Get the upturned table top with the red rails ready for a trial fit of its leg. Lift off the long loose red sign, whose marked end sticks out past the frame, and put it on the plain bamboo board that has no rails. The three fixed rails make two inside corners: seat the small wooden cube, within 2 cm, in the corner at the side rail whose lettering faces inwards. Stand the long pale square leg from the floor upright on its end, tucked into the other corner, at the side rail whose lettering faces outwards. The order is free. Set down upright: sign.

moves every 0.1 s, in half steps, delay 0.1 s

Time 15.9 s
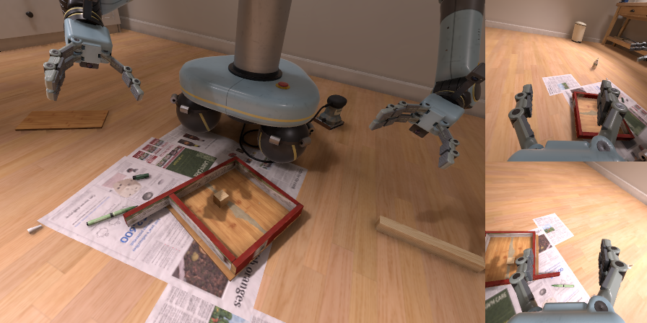C539 R442548346540548422420476444104e450492458 L578550334426518436433484573104e613474417

hold
R501506502 L501504502
R501520504e501518502 L501518502e500514500
R501538504502500499500e501536502 L501536504502500499500e501530498
R501552504e501548502 L503550503e499542496
R500554500e499546496 L502554501e491548490
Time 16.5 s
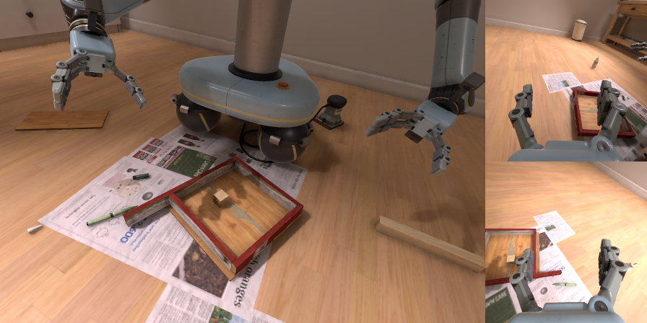C539 R442554347541549423420477444104e450495458 L578555335426519436433483573104e613477416

R501554502e499546498 L501554502e491548490
R500546500e500546500 L500546500e496542495
R500542500e500546500 L500544500e500540494
R500542500e500546500 L499540498e501538496
R499540498e500546500 L499540498e501538496
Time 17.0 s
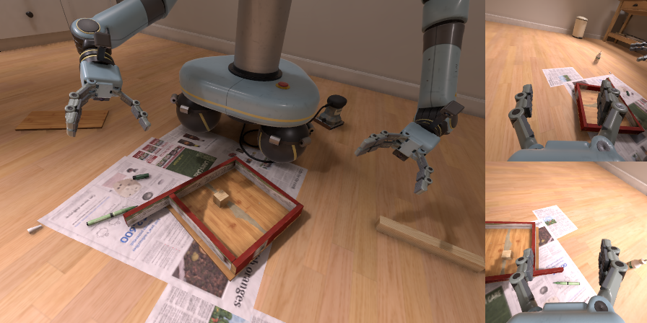C539 R442567347541549423421477444104e450507458 L579568335426519436433483573104e611489414

R499534496e501546502 L499536496e503536495
R499524496498500501500e503544503 L497526497498500501500e508530500
R498506494e501526502 L497510497e508516500
L499500498
hold
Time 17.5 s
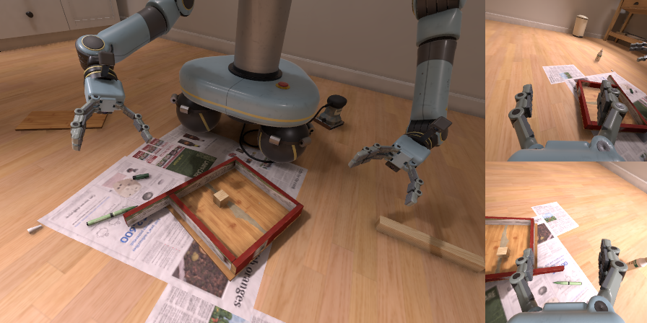C539 R442573346540548422421476444104e451518458 L578575334425519436433484573104e613497414

R501502502
hold
R501502502501500502460
R502512506501494512460
R505524509501486525460
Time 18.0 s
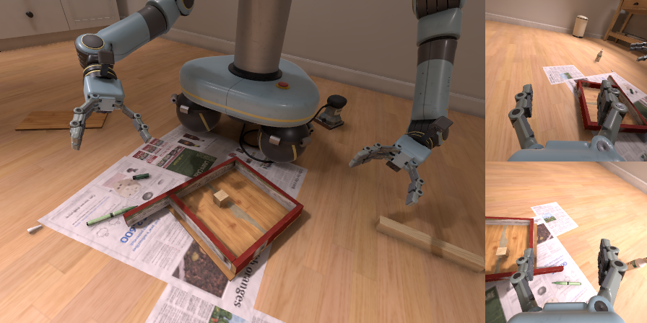C539 R442573346540549423421475444098e451518458 L578575334426519436433484573104e613497413

R506536513503476539460
R508544514506468550471
R509544516507462554500
R507540517507458554500
R504538515508454552500
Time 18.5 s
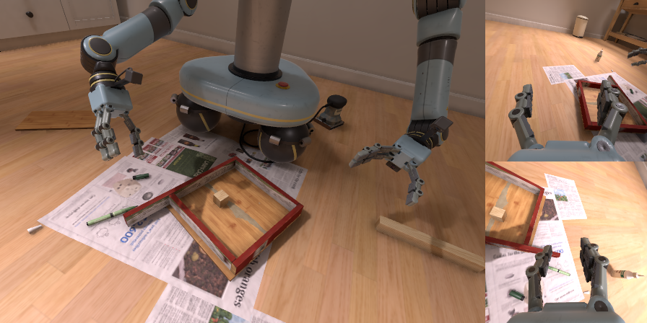C539 R444583349536567435453453425051e453518455 L578575334426519436433484573104e613497413

R504536513508452552500
R504536513510450549500
R506536515511448545500
R504536513514446542500
R504536513513444540500
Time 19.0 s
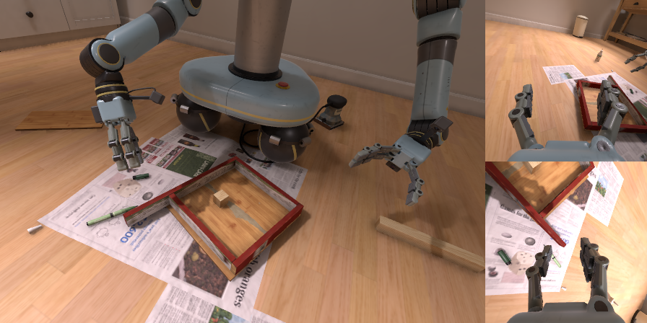C539 R445593353528585456513451414051e457517448 L578575334426519436433484573104e613497413

R504540513514442535500
R502544514515444531500
R501538510513454525500
R504528505511466518500
R502516501507480509500
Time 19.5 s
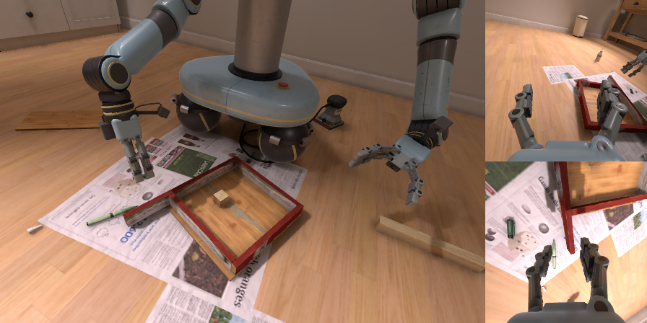C539 R446603356519596478562471427051e459515438 L578575334426519436433484573104e613497413

R500506500503492503500
R501502502
hold
hold
hold
R508512498
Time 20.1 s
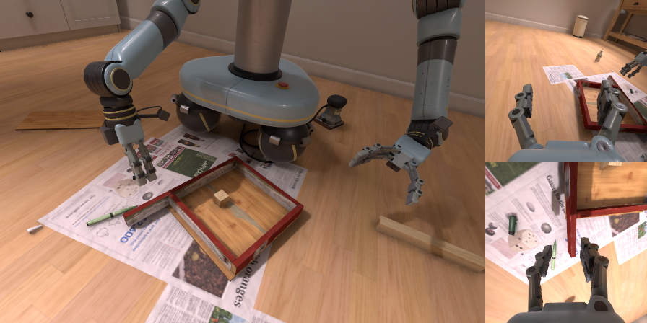C539 R446604356518597481567474431051e458515435 L578575334426519436433484573104e613497413

R515526494
R524548489499500498500
R529560486497500497500
R526566489
R518558489
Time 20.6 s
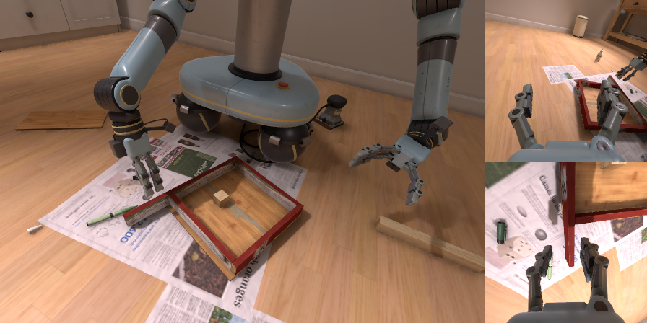C539 R450614354519596481567473431051e456513429 L578575334426519436433484573104e613497413

R508540492
R505522496
R502508499
R500502500
hold
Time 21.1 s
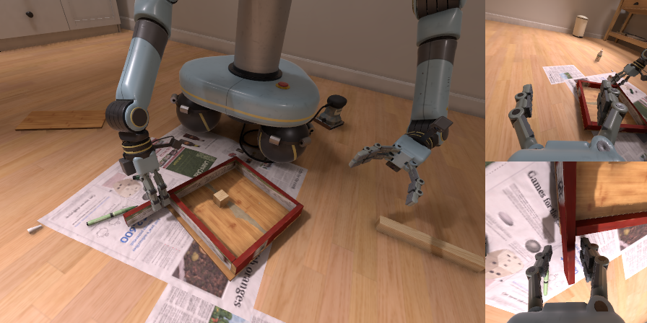C539 R453623353519596480567472431051e450508417 L578575334426519436433484573104e613497413

R500500500500500500460
R500500500500500500460
R500500500500500500460
R500498500500500500460
hold
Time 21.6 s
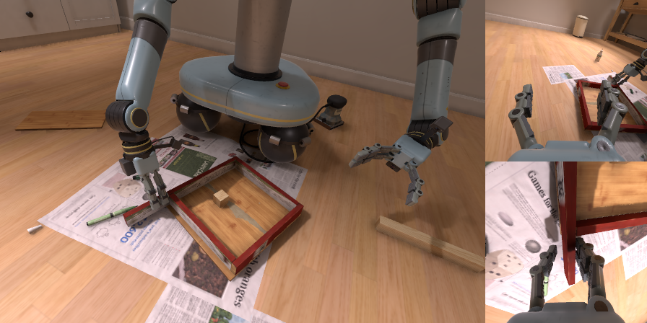C539 R453623353519596480567472431028e449508416 L578575334426519436433484573104e613497413

hold
hold
hold
hold
R498490499 L481506505505494503464
R493476496 L457512510512488505500
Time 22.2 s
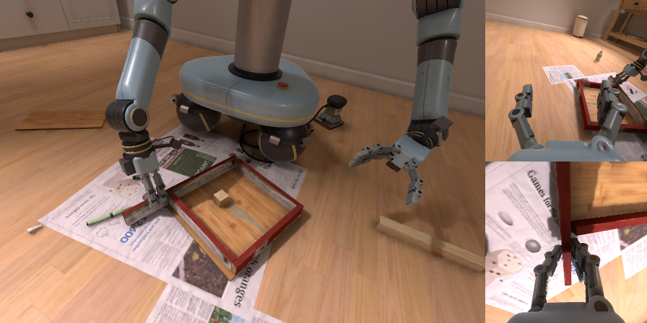C539 R453623353519596480567473431015e449508417 L578575334426519436433484573104e613497413

R482450488500498500500 L428520518523476508500
R470428482500494500500 L411526523534464511500
R453414486499484504500 L405530525543456513500
R438414501498474509500 L410528526549454513500
R420436533499460511500 L418526525551454512500
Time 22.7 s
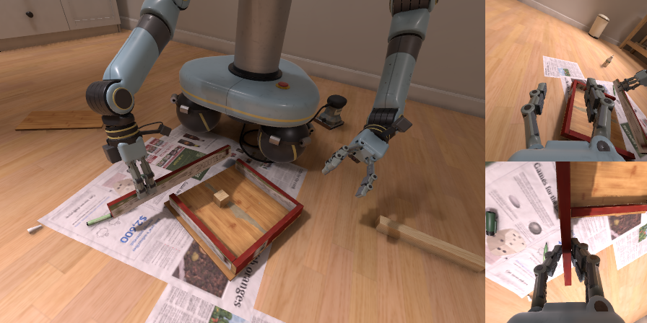C539 R447609350519596481571473435015e454512426 L560581338441529425420464548068e605500428

R403462563499450513500 L424524524554454514500
R394486582500440515500 L427526523554456514500
R394496588500434515500 L429524522556458513500
R394502588500432515500 L428526525558462515500
R400502587502432514500 L427526529562466514500
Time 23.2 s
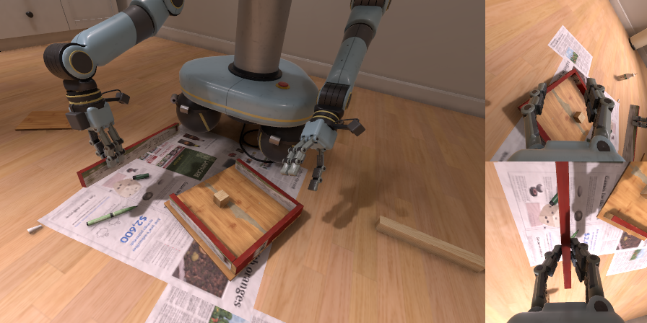C539 R423600365515598487595482474015e445516441 L540587344466560427418443492068e585504442

R406502587504430513500 L419528529564472513500
R412502585504430513500 L417530530565476511500
R417502588503430512500 L412532533569482509500
R424502590505430511500 L410534534570490505500
R429502595507430509500 L412536533571496501500
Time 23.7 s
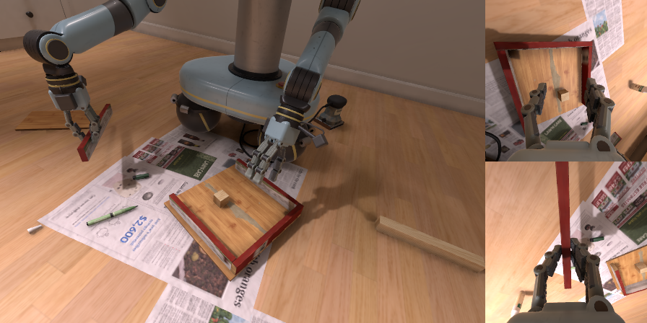C539 R399601388509600496593493535015e431516455 L519595352473589463432455442068e565510439

R432502598507430509500 L421540531566502498500
R436502603508430506500 L446534522551504496500
R442502610510430506500 L471526514534506495500
R445502615509430504500 L490516507519504495500
R449502620511430503500
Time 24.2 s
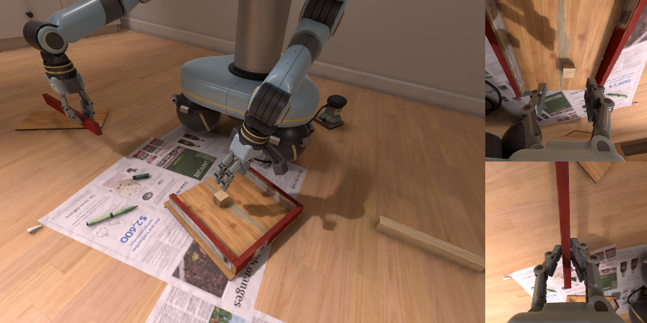C539 R382601414503600505554494584015e420512472 L502604358476597509432490428068e549516418

R450504624511434503500
R451508626511438501500
R450518624510444499500
R454528615510450499500
R465542589509462502500
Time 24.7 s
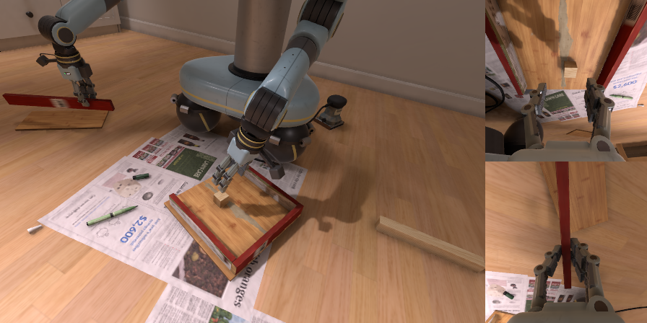C539 R369604446497599514499486599015e411502489 L502604359477596513431493428068e548517416

R477554558506476500500
R489548528502488501500
R498532507 L500500500
R501516498 L500500500
R501508498501500502500
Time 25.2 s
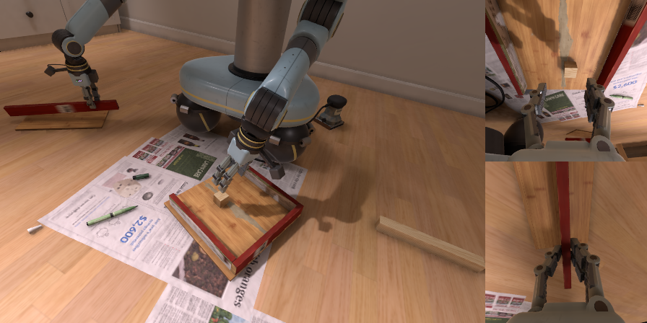C539 R363615460495598517479483596015e411503487 L502604359477596513431493428068e548517416

hold
hold
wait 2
R498498499498498501500
R498502499499498502500
R496506501498498507500
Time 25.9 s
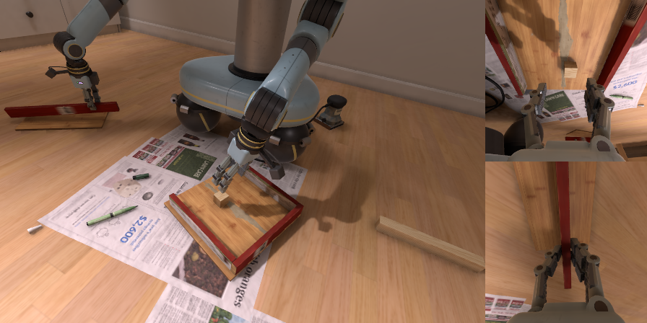C539 R363616459495598517479483596015e411504485 L502605359477596513431493428068e549517416

R496510501
R494508502498498507500
R492508500498498509500
R494508500498498509500
R496508499498500507500
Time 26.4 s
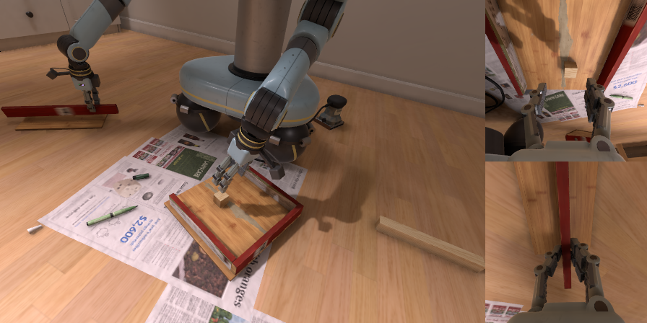C539 R362618460489598515478483596015e413505485 L502605359477596513431493428068e549517416

R496508499498500507500
R494508500
R494508502
R496508501
R500510500
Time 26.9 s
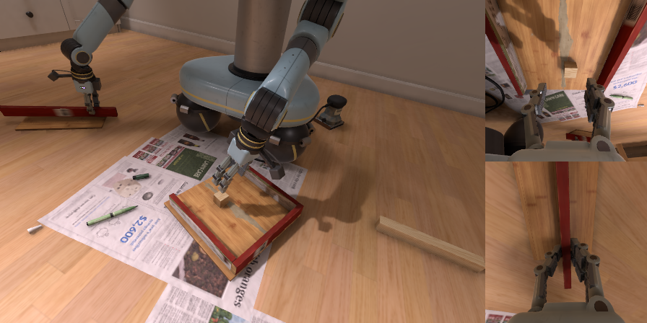C539 R361621460485598514478483596015e413506483 L502605359477596513431493428068e549517416

R500510500
R500510500
R500510500
R500498500
hold
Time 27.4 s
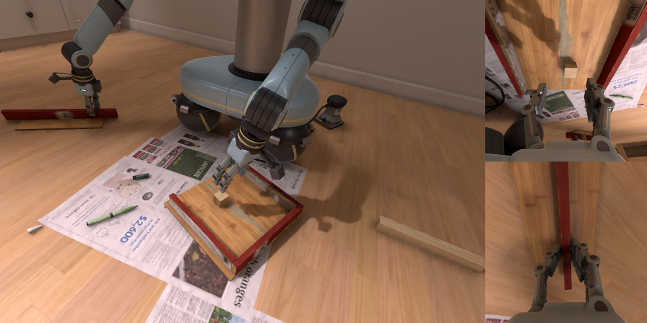C539 R361623460485598514478483596015e413507480 L502605359477596513431493428068e548517416

R500498500
hold
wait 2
R500500500500500500530
hold
R500500500
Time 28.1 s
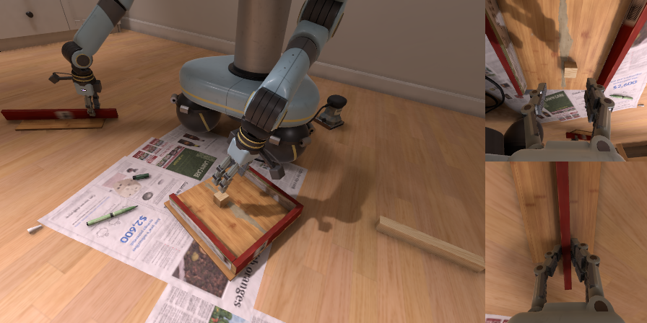C539 R361623460485598514478483596015e413507480 L502605359477596513431493428068e548517416

hold
hold
hold
R500500500
hold
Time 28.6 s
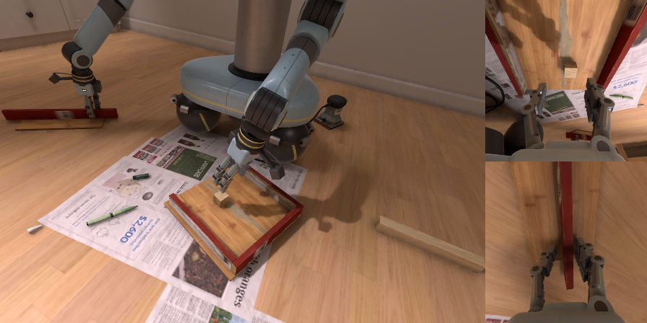C539 R361623460485598514478483596041e413507480 L502605359477596513431493428068e548517416

hold
hold
R500482500 L497512497
R500462500500500500525 L493528491500502500500
R505430503 L488548489
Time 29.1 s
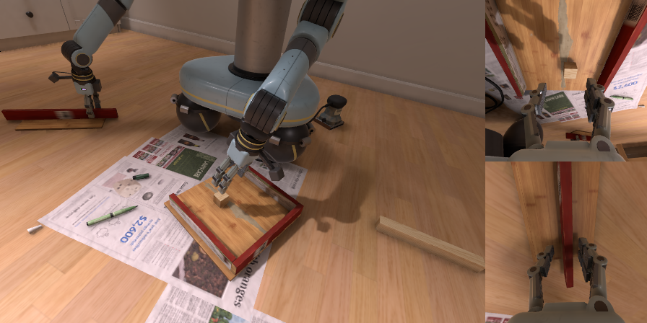C539 R361621460485598514478483596046e413507481 L501606358477596513431493428068e548517415

R513406503498500501500 L487560489500502500500
R534394501 L486562496
R548398499499500498500 L489554499
R548420499 L492538502498500501500
R535446498 L497522503498500501460
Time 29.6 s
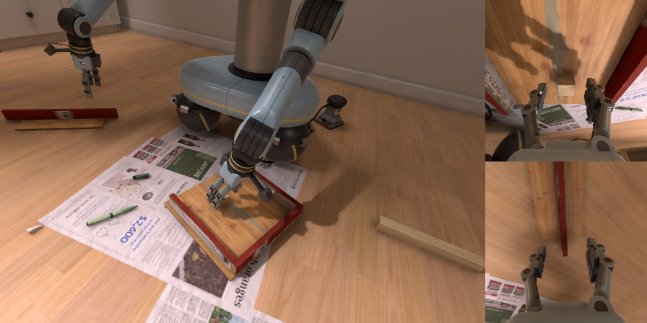C539 R368597460484598514478483596070e411494503 L498621357477596514430494429068e544517404

R521474500 L499508502498500501460
R508490500 L498502501500500500460
L498498501500500500460
L500498500500500500460
L500500500500500500490
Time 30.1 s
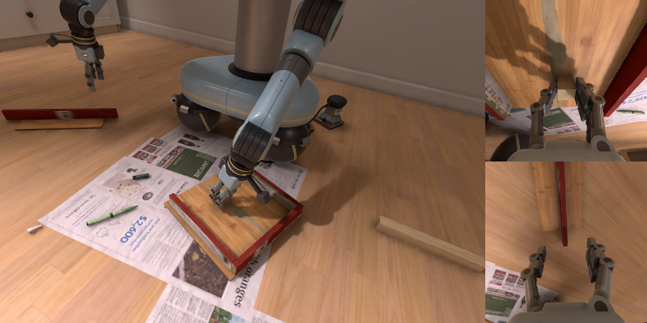C539 R371592459485598514478483596070e409488508 L498623357477596513430493429032e543517402

L500500500500500500490
L500498500500500500490
hold
hold
hold
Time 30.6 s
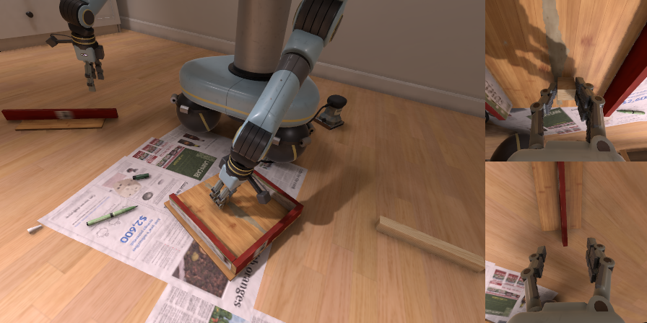C539 R371592459485598514478483596070e409488508 L498623357477596513430493429032e543517402

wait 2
L500490500500498500500
L501478498499494498500
L506468498502478493500
L512464497505460488500
L517468495506444486500
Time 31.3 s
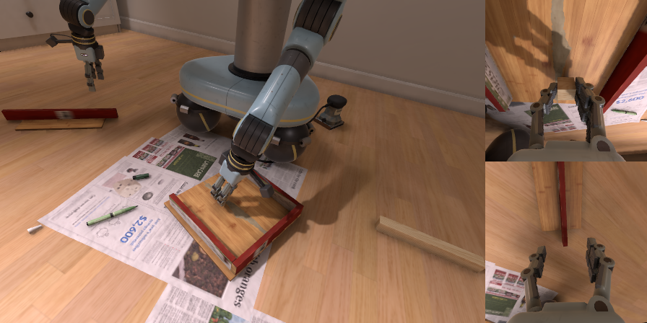C539 R371592459485598514478483596070e409488508 L498618357479597512438496422032e544517405

L523476493508436483500
L525484493507432481500
L527490492505432482500
L525492493504430484500
L526494495502430485500
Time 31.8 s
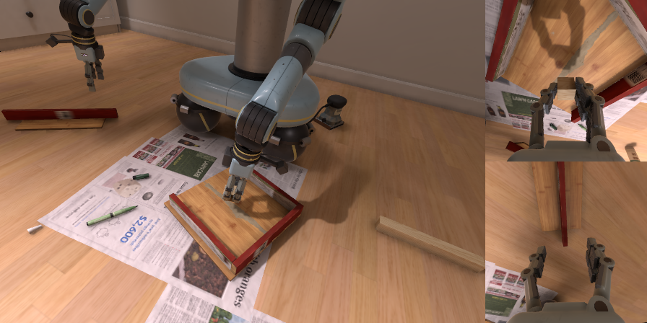C539 R371592459485598514478483596070e409488508 L505613355487599507491506401032e545517411

L526496495500430485500
L525498493498430486500
L524498491498430486500
L523498493497430488500
L523498493495430489500
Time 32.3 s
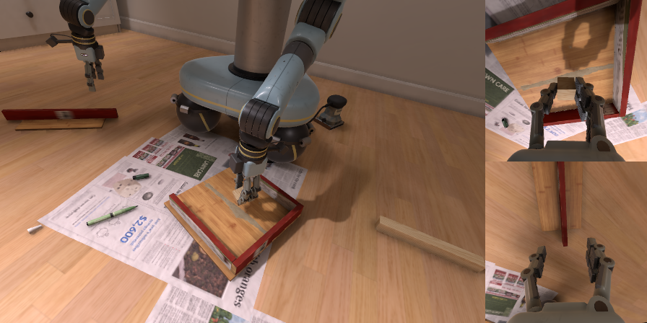C539 R371592459485598514478483596070e409488508 L511612353497600502552503415032e547517413

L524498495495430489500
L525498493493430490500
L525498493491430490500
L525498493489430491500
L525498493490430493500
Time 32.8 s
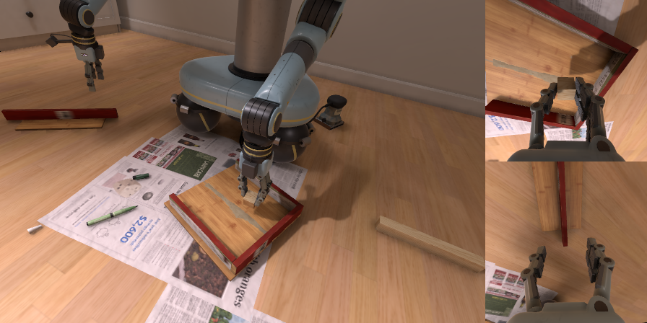C539 R371592459485598514478483596070e409488508 L517612351506600496592493462032e547517415

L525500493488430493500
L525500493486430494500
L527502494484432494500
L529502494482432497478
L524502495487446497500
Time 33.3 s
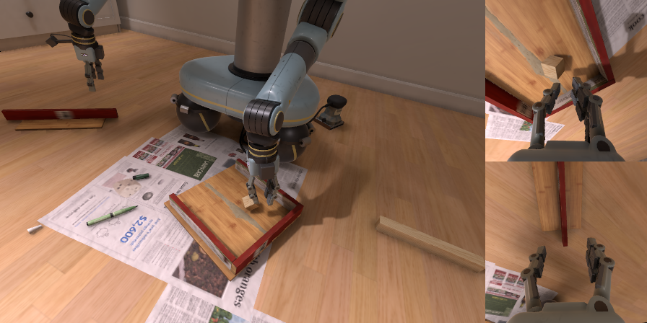C539 R371592459485598514478483596070e409488508 L524612350515598491596487524022e548517416

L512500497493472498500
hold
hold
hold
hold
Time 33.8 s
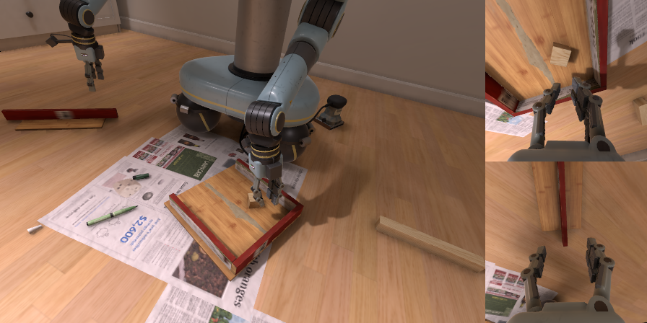C539 R371592459485598514478483596070e409488508 L526612349518598489590488541018e549517416

hold
hold
L489498513510506507540
L479498527523516516540
L472506535534524526540
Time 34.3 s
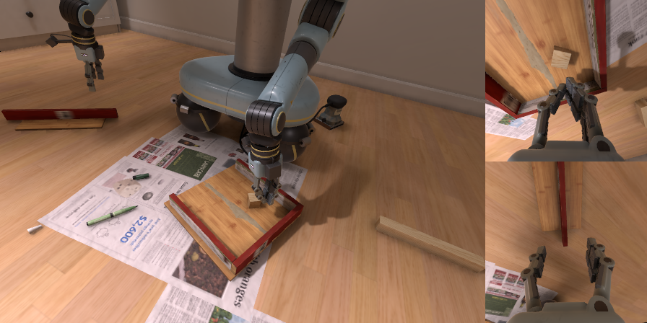C539 R371592459485598514478483596070e409488508 L525612351515599494592489538003e549517416

L471516535537528529540
L477532529530522525540
L486544518519514515533
L495542512508506508500
L500530506503502503460
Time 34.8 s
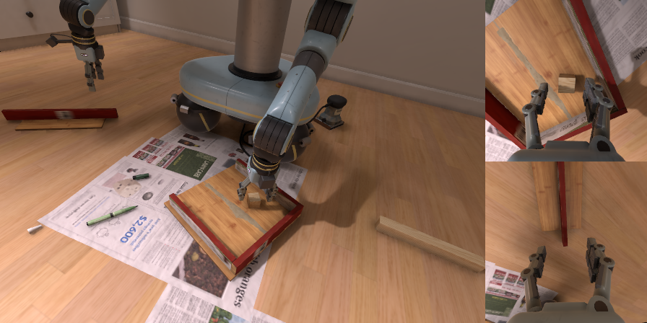C539 R371592459485598514478483596070e409488508 L520620358498599517598499519068e551518408

L501516504501500502460
L500506500500500500460
L500500500500500500460
L500498500500500500460
L500498500500500500465
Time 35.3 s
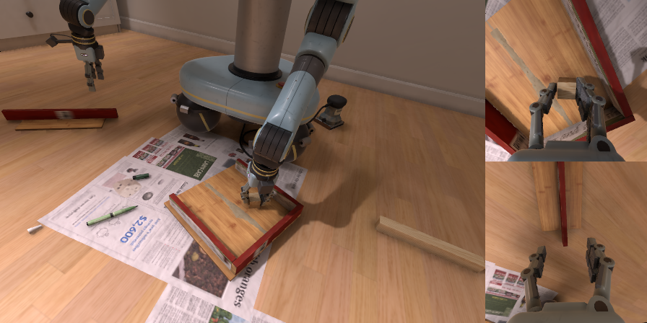C539 R371592459485598514478483596070e409488508 L520623359497598517598500519032e551518405

hold
hold
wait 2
L500486500498504501500
L500472500498512501500
L504460499498530501500
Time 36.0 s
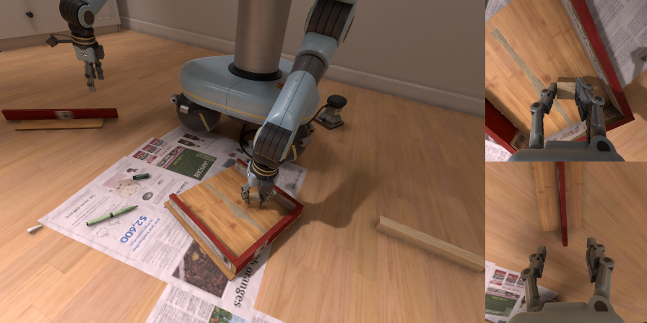C539 R371592459485598514478483596070e409488508 L520622358497599517598500518031e551518406

L510458499498550501500
L520464496498564501500
L526474497499570498500
L532486495499572498500
L534496497501572498500
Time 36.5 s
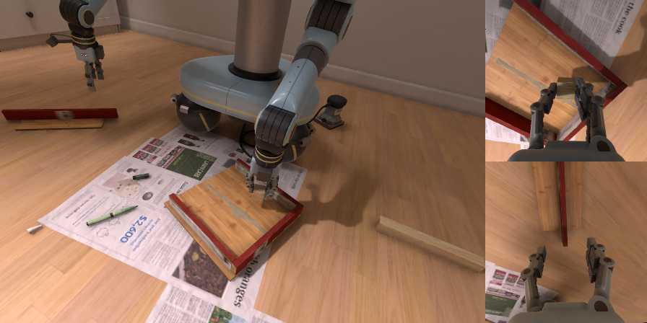C539 R371592459485598514478483596070e409488508 L523613358504599515597500475031e553517412

L538510495502566499500
L538522495502554499500
L532530497502534499500
L520528498502516499500
L512518499
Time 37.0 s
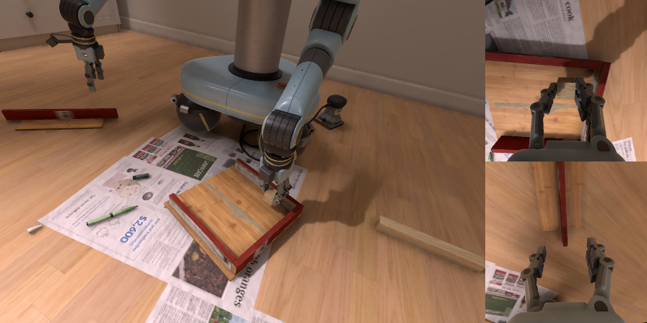C539 R371592459485598514478483596070e409488508 L532616357512599512572500430031e555518411

hold
L502500499498500501500
hold
hold
hold
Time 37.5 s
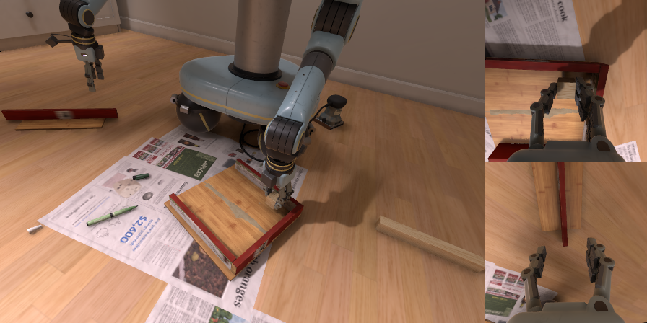C539 R371592459485598514478483596070e409488508 L534619357512599512570500429031e556518409

L500500500
L504502499
L506504498502500499500
L508506498
L508506498
L508504498499500498500
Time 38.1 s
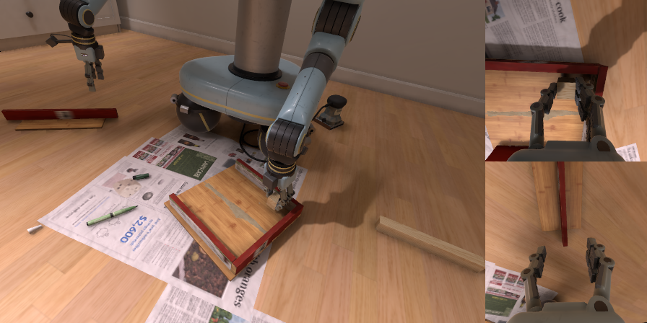C539 R371592459485598514478483596070e409488508 L535620356512598513570501429031e556518408

L508504498
L508504498502500499500
L508506498
L508504498
L508506498
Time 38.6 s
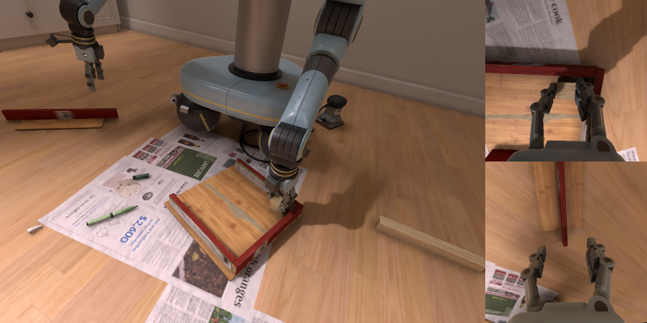C539 R371592459485598514478483596070e409488508 L537621356513598514570501429031e557518406

L504508499
L500510500
L498510501
L500512500
L500500500
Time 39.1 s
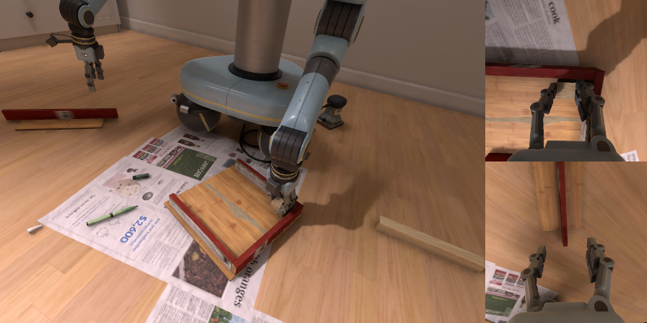C539 R371592459485598514478483596070e409488508 L538623356513598514570500429032e557518405

hold
L500498500
hold
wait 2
L500500500500500500510
L500498500500500500507
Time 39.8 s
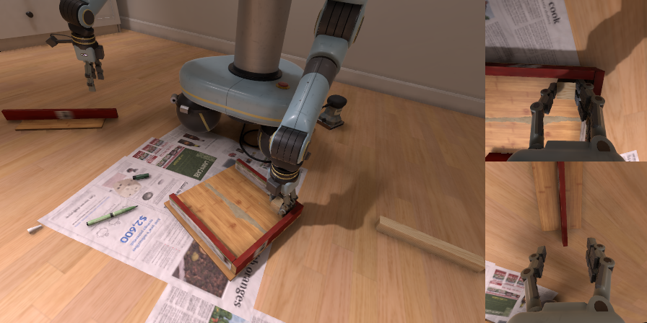C539 R371592459485598514478483596070e409488508 L538623356513598514570501429032e557518405

L500482500
L500464500
L500452500
L500454500500500500540
L507470496500500500540
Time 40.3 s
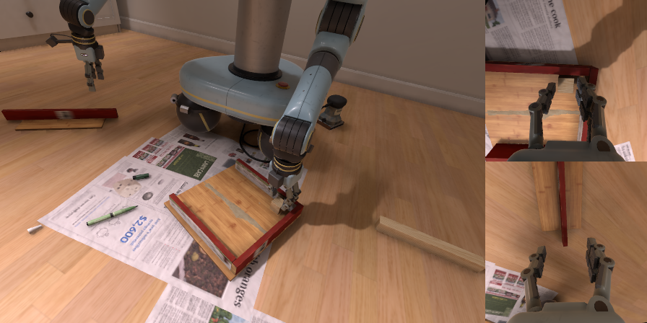C539 R371592459485598514478483596070e409488508 L538616356513598514570501429039e559518409

L511486488500500500540
L518498482500500500537
L519504480
L515522487
L505538495
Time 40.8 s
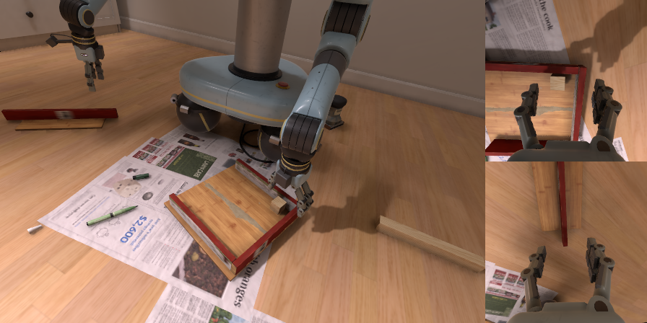C539 R371592459485598514478483596070e409488508 L541614352513598513570501429090e562518408

L500544500
L501538498
L510524493
L519512486
L527504484
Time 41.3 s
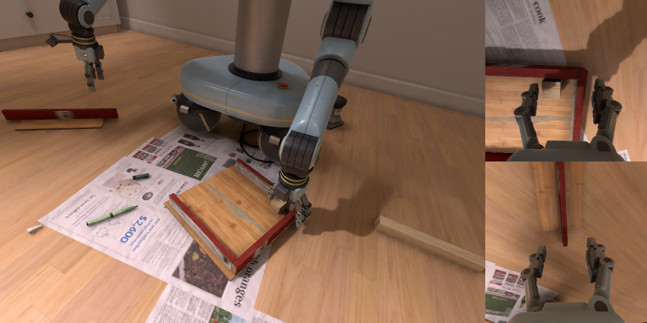C539 R371592459485598514478483596070e409488508 L543623351513598513570501429090e560518402

L527500484
L523500485
L519500486
L512498490
L505498496
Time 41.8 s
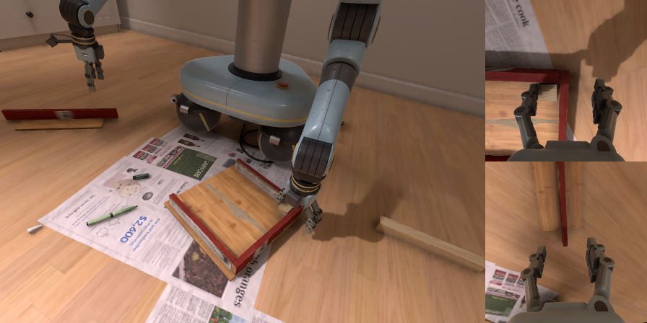C539 R371592459485598514478483596070e409488508 L549623347513598513570501429090e563517398

hold
hold
hold
L499484502
L499466504499498498500
L507440504497492497500
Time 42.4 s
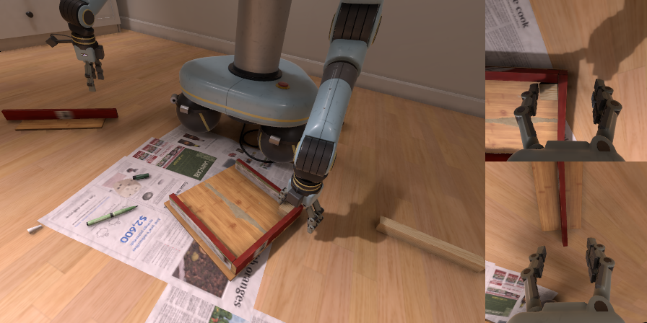C539 R371592459485598514478483596070e409488508 L549621347513598513570500429090e564517399

L524424504496482495478
L556426501492464492500
L585444499486446487500
L599466499482436486500
L597480497479432485500
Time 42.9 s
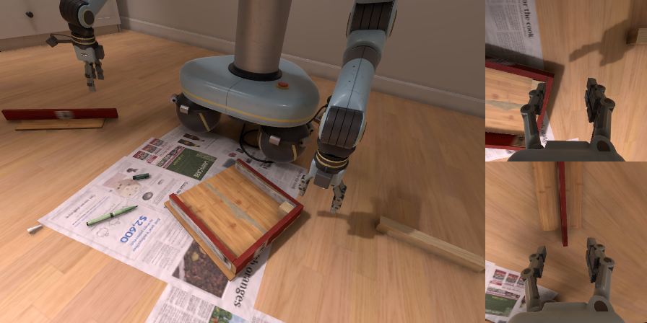C539 R371592459485598514478483596070e409488508 L561605348517598509588490453068e577515409

L593490497477432486500
L588492494476432488500
L588494494474434491500
L586494494474434491500
L586494496473432491500
